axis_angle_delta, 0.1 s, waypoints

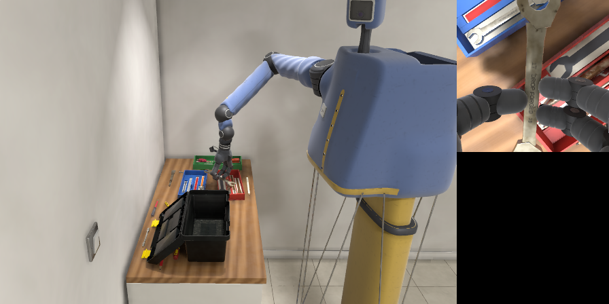R 472 -575 110, 11 -9 -99, -70 -71 -1, 9, tips 0 -17 159, 15 15 160, -15 14 160. Base. Camera 718 1294 1061, -14 -91 -39, -99 15 1

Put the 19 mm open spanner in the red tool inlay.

position: -1.3 -5.8 0.0; rotation: -0.16 -0.11 -0.98 23.0; gripper: 0.0; thumb: 0.0 1.4 -0.9; index: 0.0 -1.0 -0.5; middle: 0.0 -1.2 -0.7
base: 0.0 0.0 -0.1
